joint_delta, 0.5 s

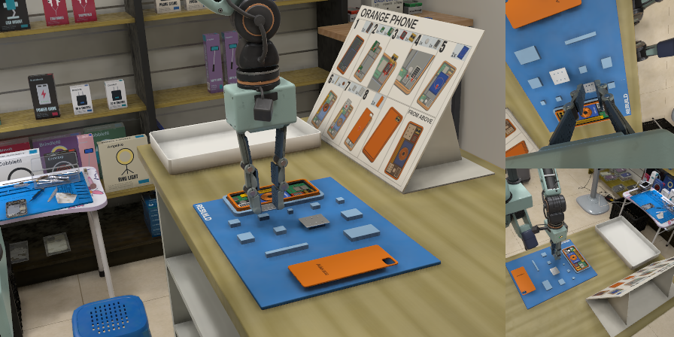R joints -42 33 -40 107 28 50 81, 494 86 53, 0 0 -100, -100 6 0, 24. Torso joints 335. Camera 150 -782 467, 33 87 -36, 93 -37 -7

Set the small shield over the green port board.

R416518514465499514608498
